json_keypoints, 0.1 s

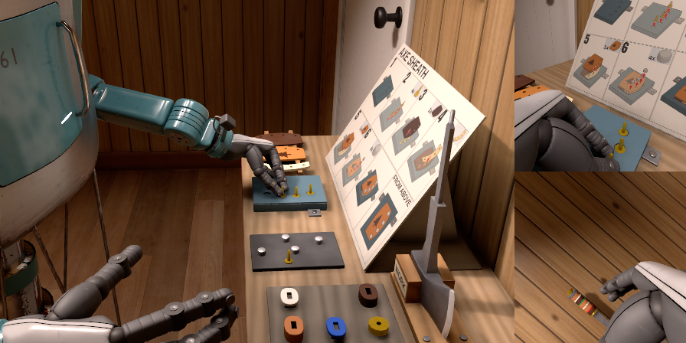R 416 -239 253, 45 89 9, 89 -45 5, 96, tips 15 -12 123, 21 106 124, 4 106 125. L 390 341 36, 64 -27 -72, -35 -94 4, 0, tips 14 -32 125, 17 -50 125, 7 -44 71. Base. Camera 584 -595 552, -22 86 -45, 97 25 -1
{"right": {"points": [362.0, -345.9, 242.4, 363.9, -212.8, 250.1, 467.3, -265.2, 255.4], "thumb": [15.0, -12.0, 123.1], "index": [21.2, 105.6, 124.3], "middle": [4.0, 106.3, 125.3]}, "left": {"points": [313.1, 373.0, 122.0, 386.4, 331.3, 36.1, 393.5, 350.2, 35.3], "thumb": [14.3, -31.6, 125.1], "index": [17.1, -49.7, 125.1], "middle": [6.5, -43.9, 71.5]}, "base": [0.0, 0.0, 0.000]}

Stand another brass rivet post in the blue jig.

{"left": {"points": [313.4, 373.1, 122.1, 386.4, 330.5, 36.2, 394.1, 351.2, 35.4], "thumb": [14.9, -28.6, 124.6], "index": [16.0, -56.3, 126.1], "middle": [6.6, -44.0, 71.8]}, "base": [-0.2, 0.1, 0.000]}
